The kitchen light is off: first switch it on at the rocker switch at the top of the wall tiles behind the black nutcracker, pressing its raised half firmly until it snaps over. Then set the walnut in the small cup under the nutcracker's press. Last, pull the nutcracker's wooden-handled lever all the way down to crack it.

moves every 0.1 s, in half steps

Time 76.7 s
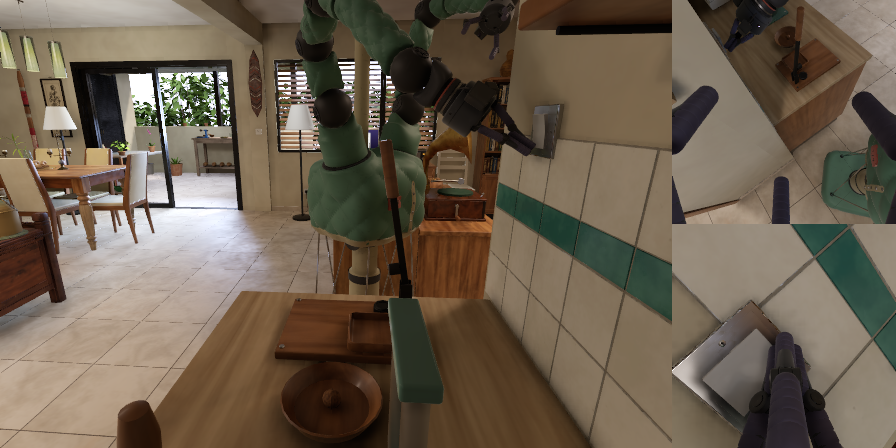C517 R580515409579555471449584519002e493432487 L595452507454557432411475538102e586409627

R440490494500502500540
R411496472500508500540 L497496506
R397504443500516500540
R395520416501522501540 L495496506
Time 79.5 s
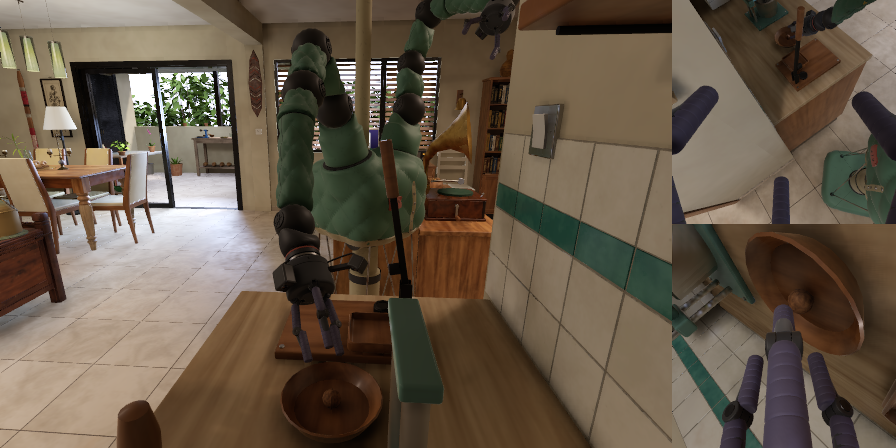C517 R493587370525559423482581556046e479487477 L596452507454557432411475538102e586409627

hold
hold
R501496501
R501502496
R504510487
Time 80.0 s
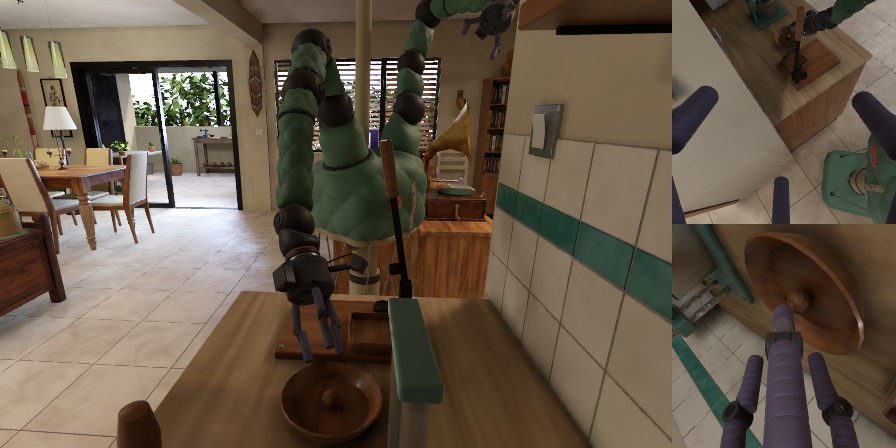C517 R493587370525559423482581556046e479487477 L596452507454557432411475538102e586409627

R507524474
R511536461
R512542457
R512542457500500500480
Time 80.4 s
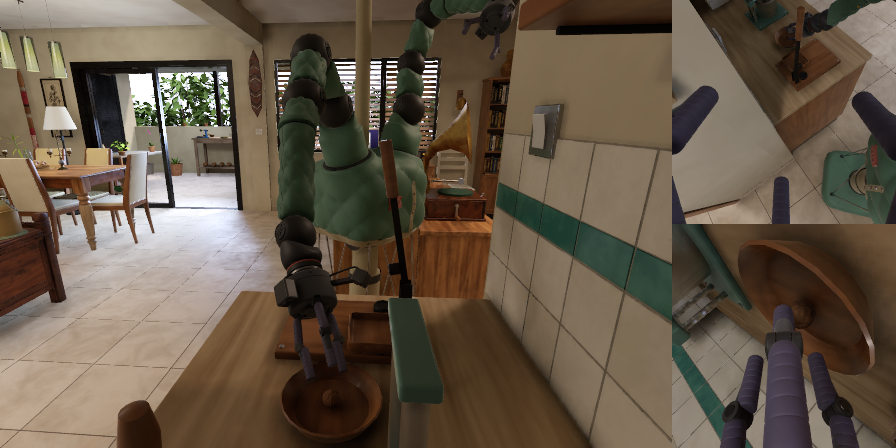C517 R494592365525559423482581556046e480493472 L596452507454557432411475538102e586409627

R510534466
R508526477
R504514487
hold
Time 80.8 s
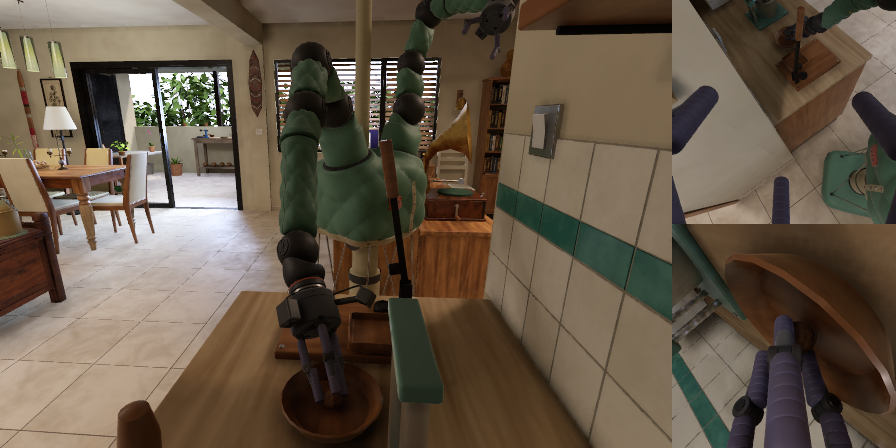C517 R496597359525559423482581556029e481499469 L596452507454557432411475538102e585409627

hold
hold
hold
L499498501
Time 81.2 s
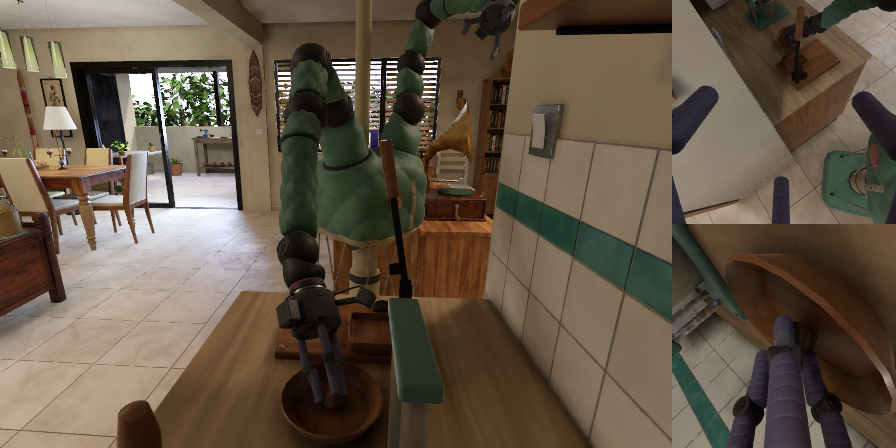C517 R496597359525559423482581556028e481500468 L596452507454557432411475538102e586409627

R502504504
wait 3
R500494506
R500480511
R501454525500498500500
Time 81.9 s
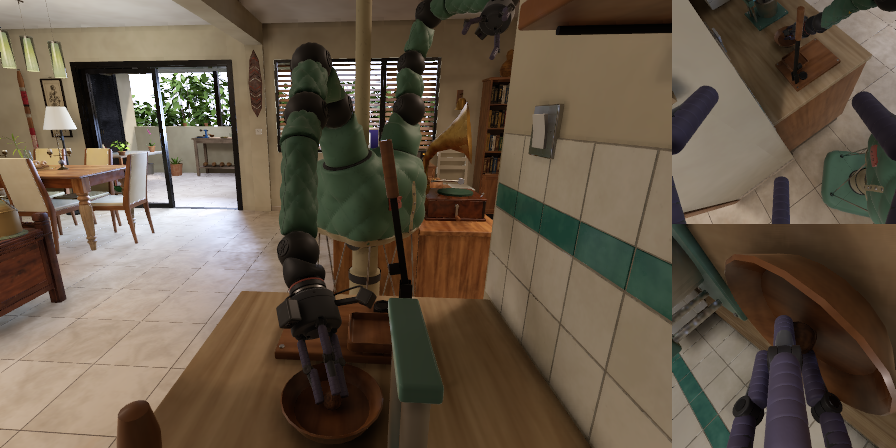C517 R496597359525559423482581556029e481499469 L595452506454557432411475538102e586409627

R503428544500494500507
R511424573500486500500e484410537
R521438601500478500500e480410542
R533460623500472500500
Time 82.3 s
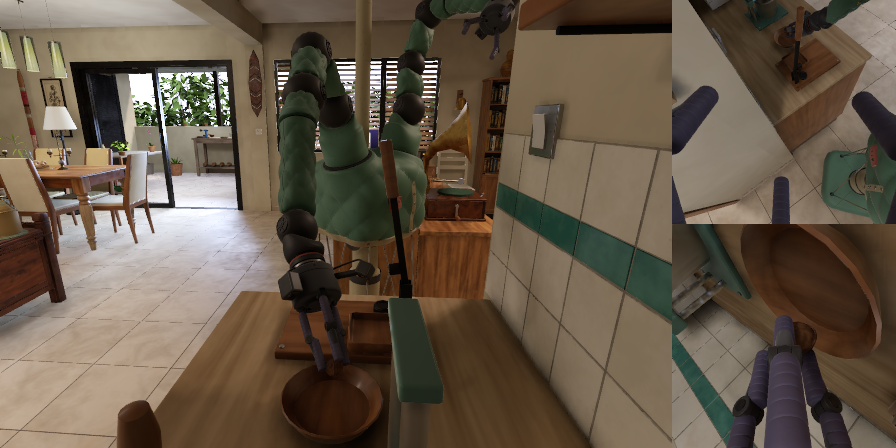C517 R497587368529559424479581555029e479487474 L595452507454557432411475538102e585409627

R539476634500468500500
R544484641500464500500
R545488645501464499500e483446545
R545488645500462497500e480448536
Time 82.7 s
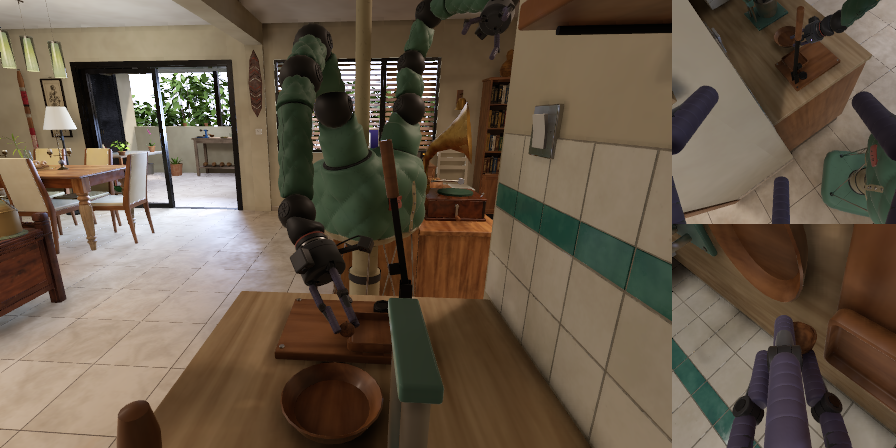C517 R503584388541559430469581550029e477478482 L595452507454557432411475538102e586409627

R547488647500462497500e480446531
R545488645499462499500e480448525
R545488645500464500500e484452526
R544490638500466500500e487462523
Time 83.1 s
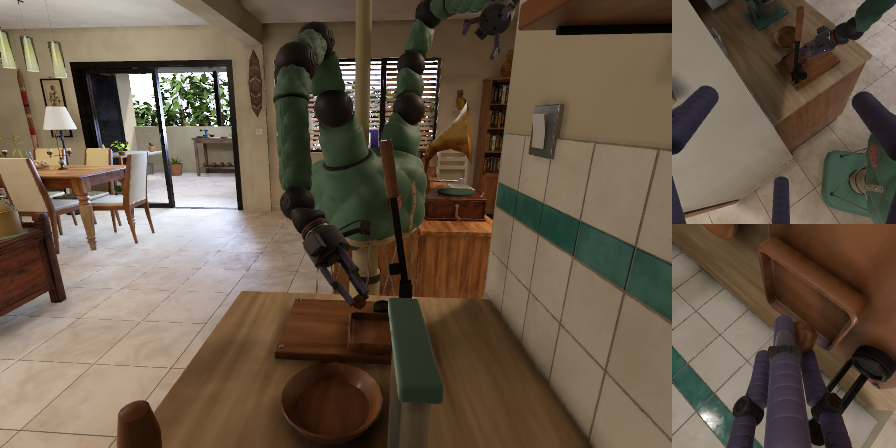C517 R509583410554559439461581544029e474470487 L595452507454557432411475538102e586409627

R539490626501468499500e488468522
R531492602501474499500e488472510
R521492574501480499500e489478503
R513494545e493488499
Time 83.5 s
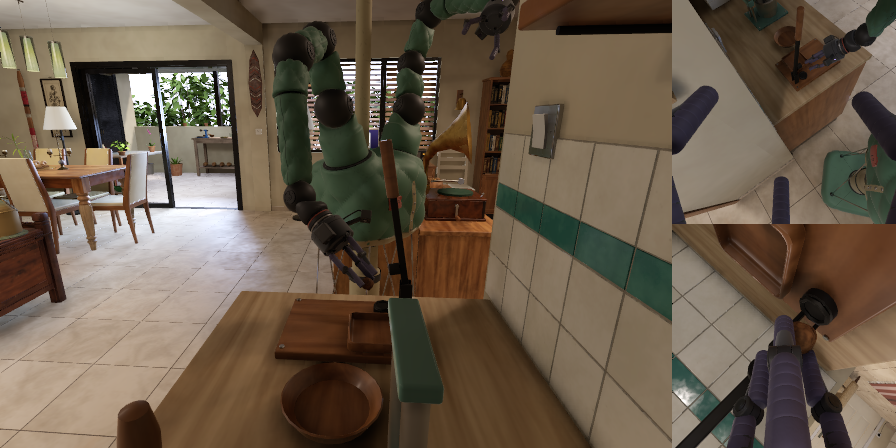C517 R514582426561559447455581538029e472465490 L595452507454557432411475538102e586409627

Re496496496
hold
hold
hold
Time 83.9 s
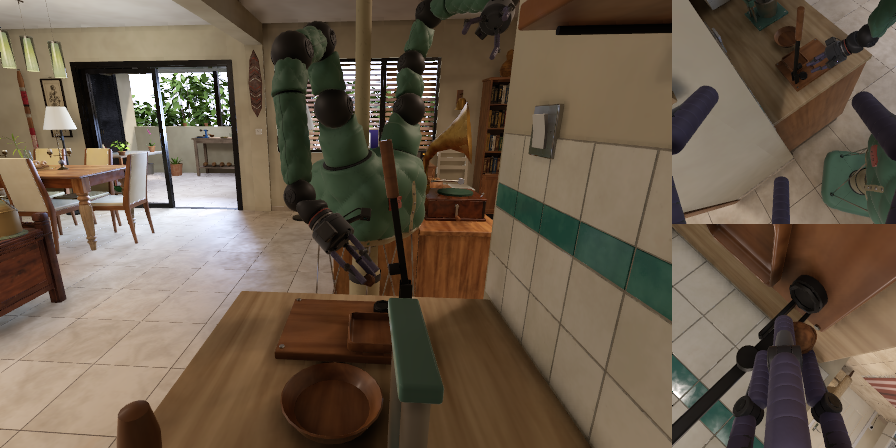C517 R515582429563559450454581537029e472464489 L595452507454557432411475538102e586409627

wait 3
R499494504
R499492504
hold
hold
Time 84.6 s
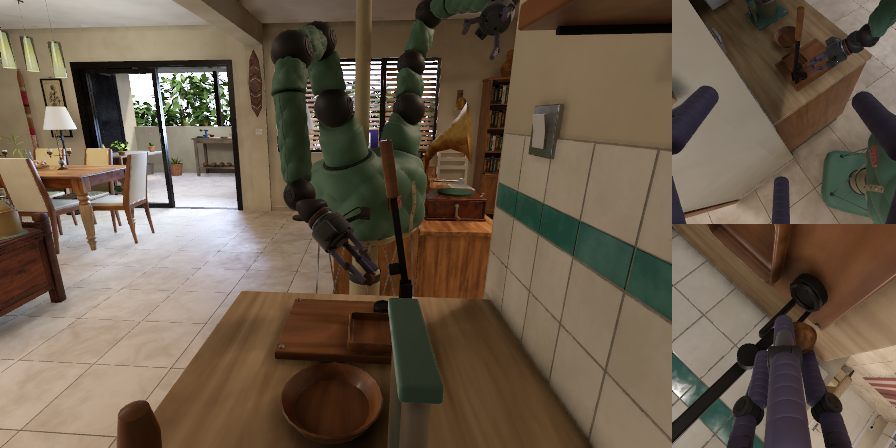C517 R515582430563559450454581537029e472464490 L595452507454557432411475538102e586409627

R500496503
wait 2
R508504497
R517512488
R530524476
R537532469
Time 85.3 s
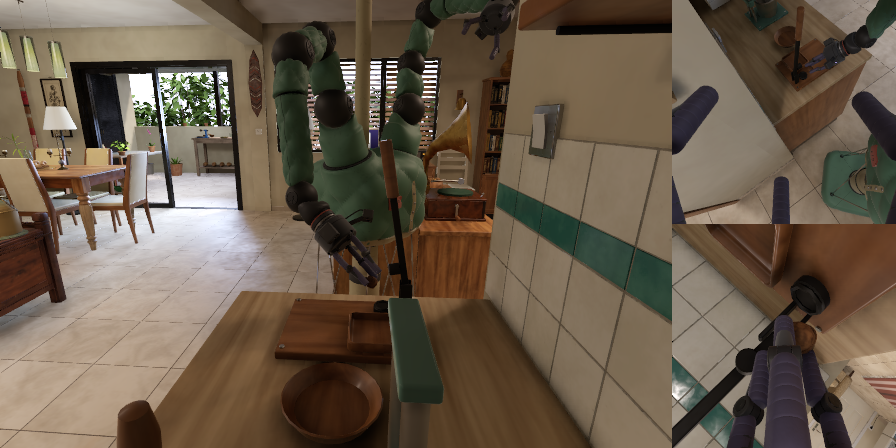C517 R516583429563559450454581537029e473466488 L595452507454557432411475538102e586409627

R538538470
R530536476499500501510
R519528485
R508520494
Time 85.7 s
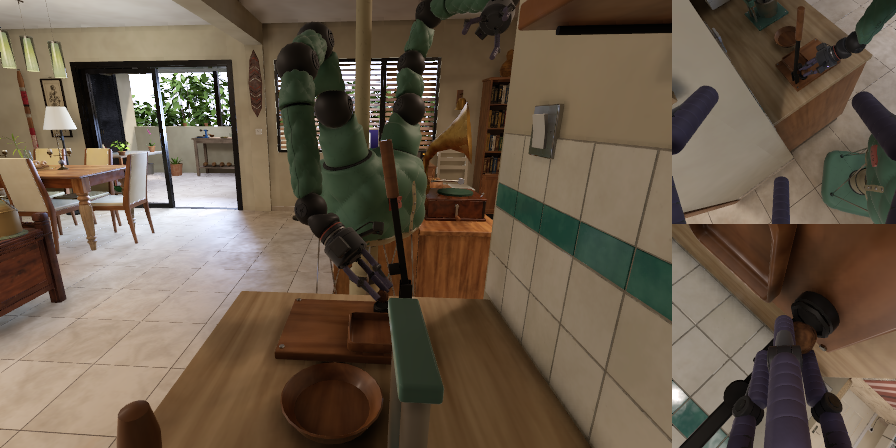C517 R522589423563559450454581537029e475472484 L596452507454557432411475538102e586409627

R503510500
hold
hold
hold
hold
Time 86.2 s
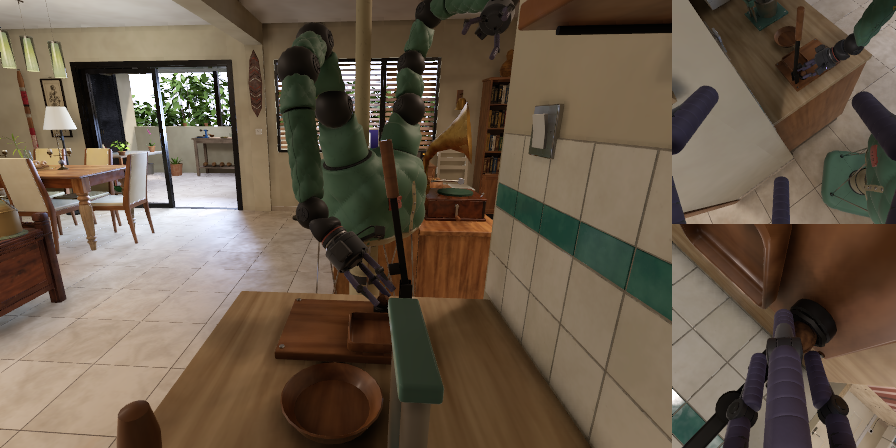C517 R523591423563559450454581537039e476473484 L595452507454557432411475538102e586409627

hold
R492488509
R481478518
R464460533
R452442546499500499537
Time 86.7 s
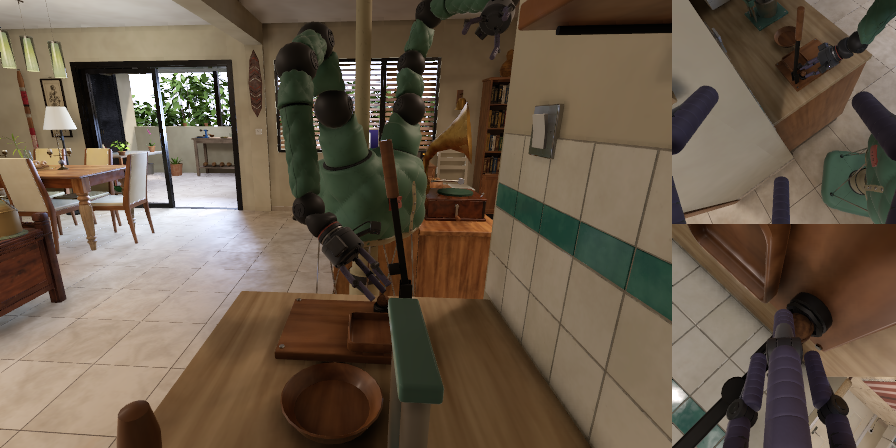C517 R519588426563559449454581537039e474471485 L595452507454557432411475538102e586409627

R457416555494502500500
R470392559487504502500e491402568
R490372558482506505500e504388578
R504360555478506507500
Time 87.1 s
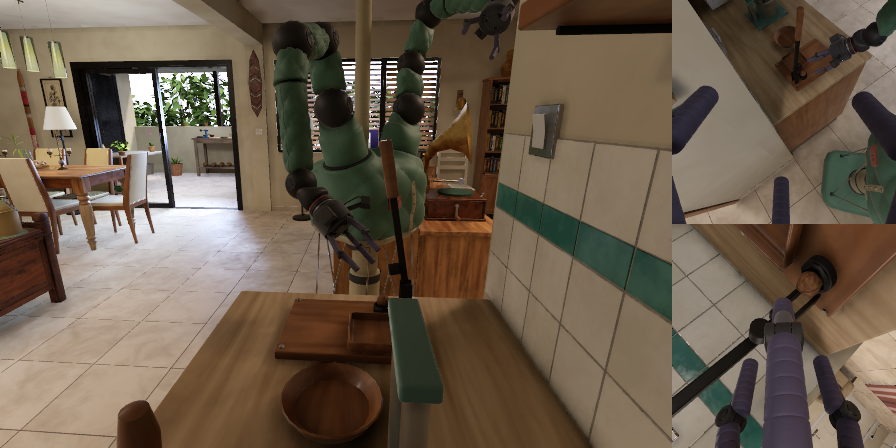C517 R514572434561557444453582533066e472458495 L595452507454557432411475538102e586409627

R513352548475508507500
R516348539473508505500
R515344531473508505500
R515342519473508505500
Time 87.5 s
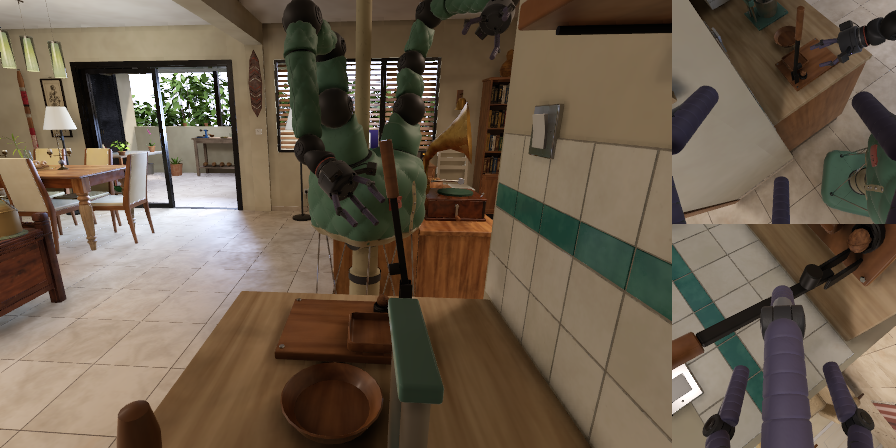C517 R516549440556551434451584524076e476441512 L596452507454557432411475538102e586409627

R511342502472508507500
R511348485473508505500
R517372458478506504500
R526404434483504503500
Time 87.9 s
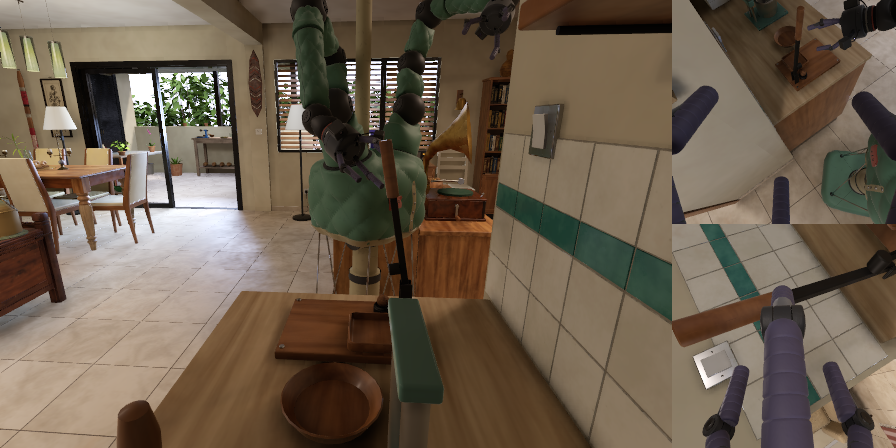C517 R519528437551543426450585514076e480430531 L596452507454557432411475538102e586409627

R536448416
R542482413494500500460
R537504428497500500460
R528512447499500499460
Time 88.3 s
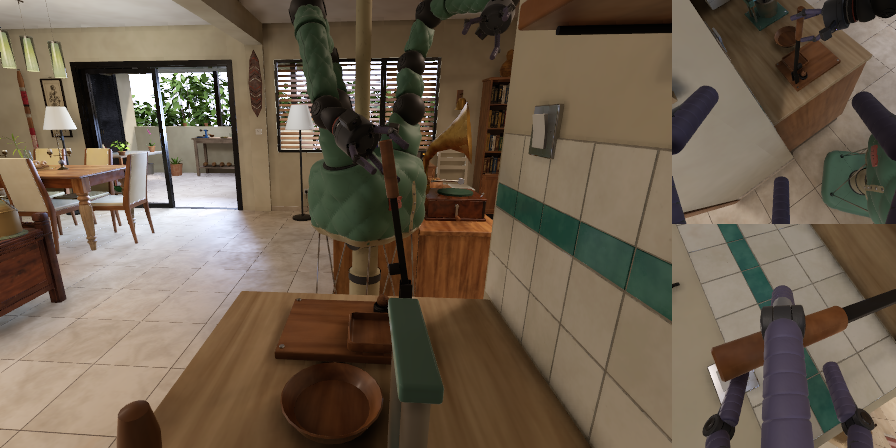C517 R525524424551541424449585512076e479432526 L596452507454557432411475538102e586409627

R516510468
R507504487500500500460
R503500497500500500465
hold
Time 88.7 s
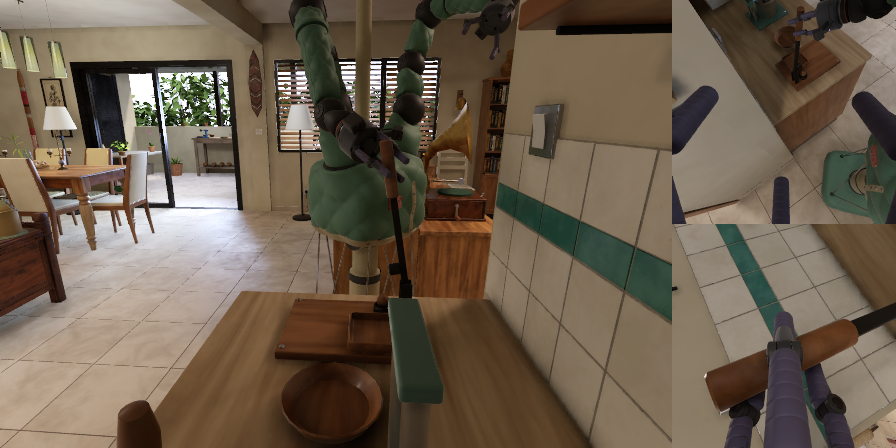C517 R526526421551541424449585512034e480435522 L595452507454557432411475538102e586409627

hold
hold
hold
R500498503499500501490
hold
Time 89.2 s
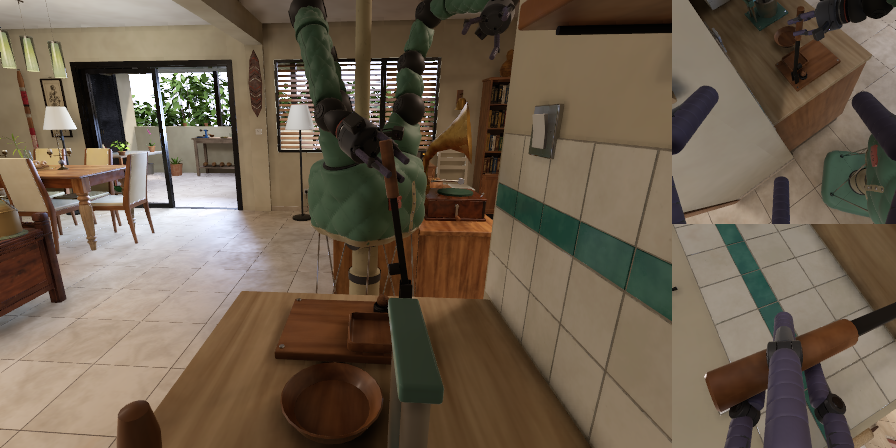C517 R526526421551541424449585512034e480435522 L595452507454557432411475538102e586409627

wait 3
R494498503498502496500
R483500503500506492500
R463506504501514482500
R444510505502520474500
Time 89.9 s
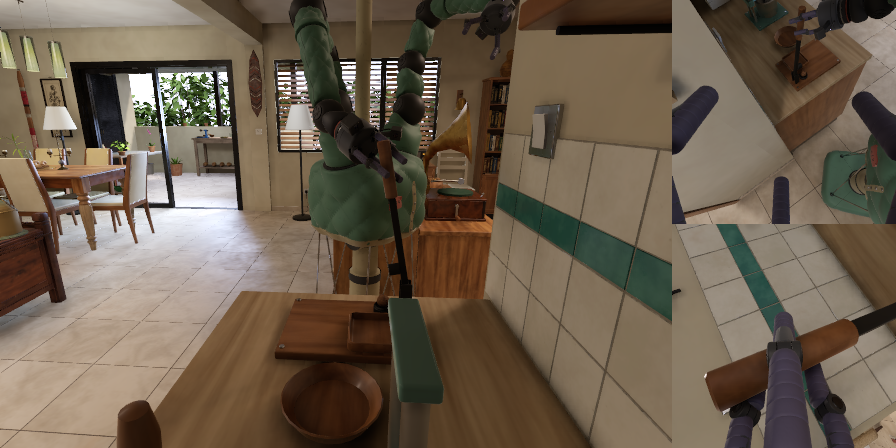C517 R524526421551539423452587513034e480435522 L596452507454557432411475538102e586409627

R427518506504528466500
R417524508508530461500
R414530508508532459500
R414536508511532459500
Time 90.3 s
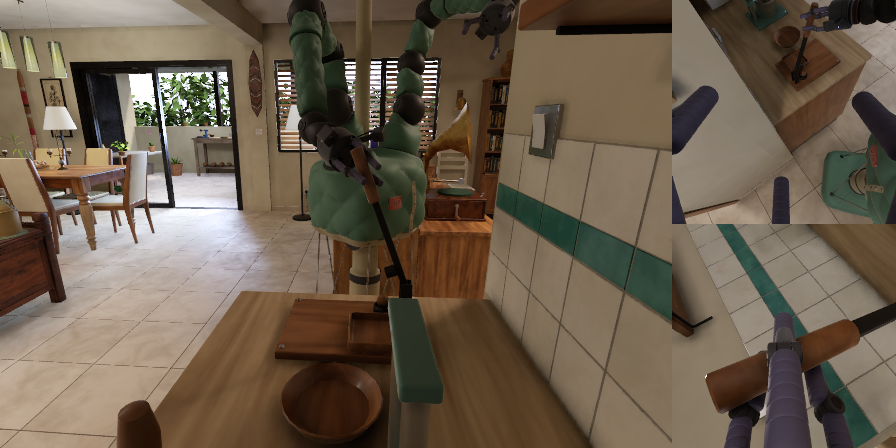C517 R515528421548533418469593520033e479436520 L596452507454557432411475538102e586409627

R415542509512532457500
R418546509517530455500
R418552509519532455500e474524454
R423556510522532455500e470524450
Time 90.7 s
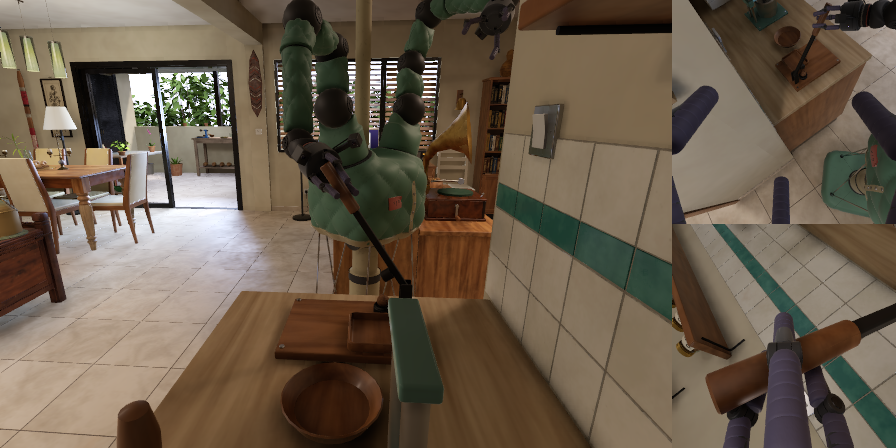C517 R502534422543527414493596526033e476441514 L595452507454557432411475538102e586409627

R425562510524532454500
R430566511525530455500
R434570510525528455500
R438574511527526456500
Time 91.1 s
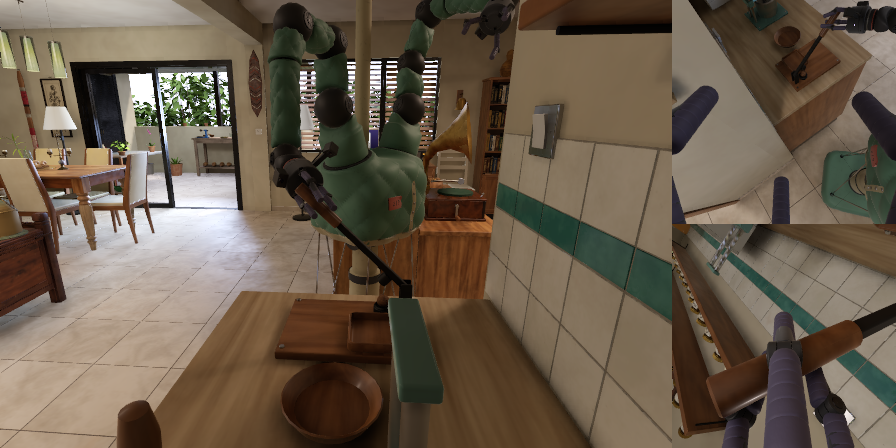C517 R489544422537527411523590536034e470446506 L595452507454557432411475538102e586409627

R442578512527526456500
R447580513528524458500
R452584513531522458500
R457586512531520458500
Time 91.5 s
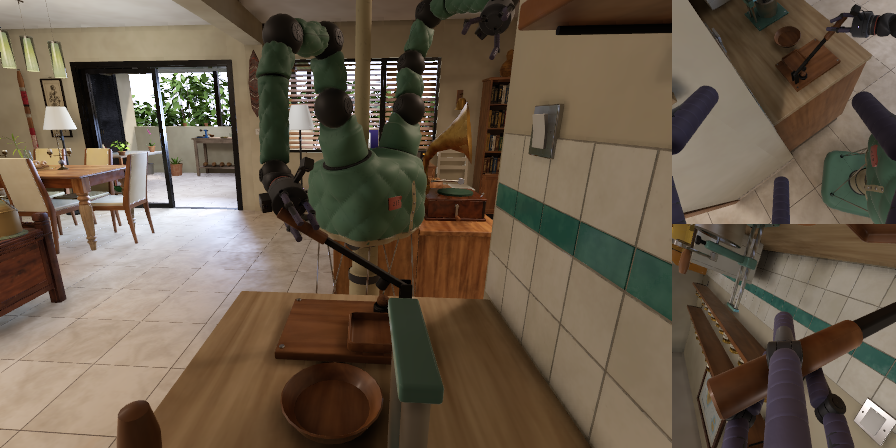C517 R480555422535529411547577544034e464453500 L595452507454557432411475538102e586409627

R462590511531518458500
R468590511531516458500
R474590511531514461500
R479586511531510463500
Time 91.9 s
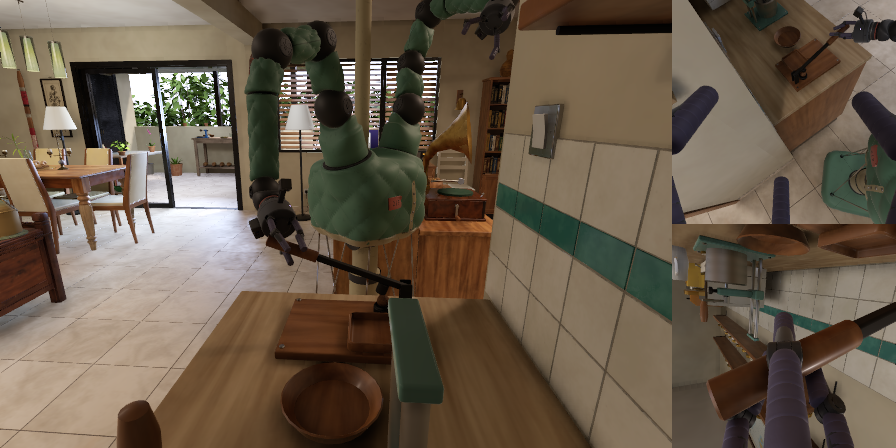C517 R475568422536534413566557549033e458463494 L595452507454557432411475538102e586409627

R485582511530508465500
R490576510527506465500
R495576512527506465500
R496580513525506464500
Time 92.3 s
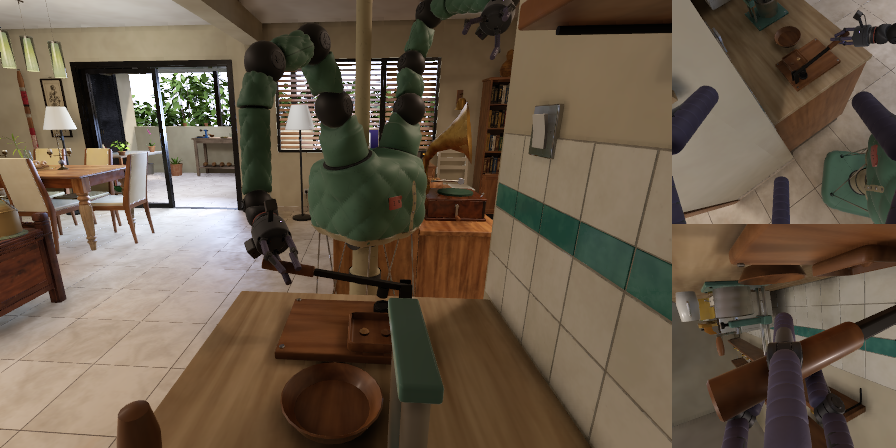C517 R472580422540538417575538554033e454471490 L596452507454557432411475538102e586409627

R500562511521502471500
R502546513519502479500
R503528511515502487500
hold
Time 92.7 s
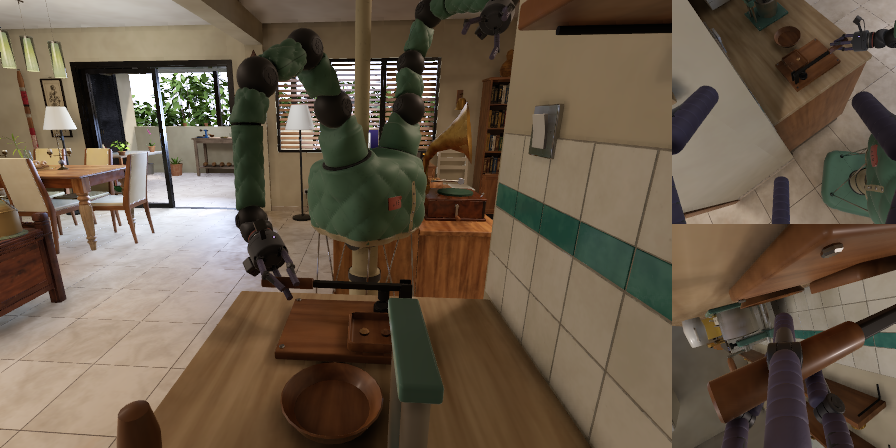C517 R472587422545538419579525556032e450479487 L595452506454557432411475538102e586409627

hold
hold
hold
R505498513506502503523
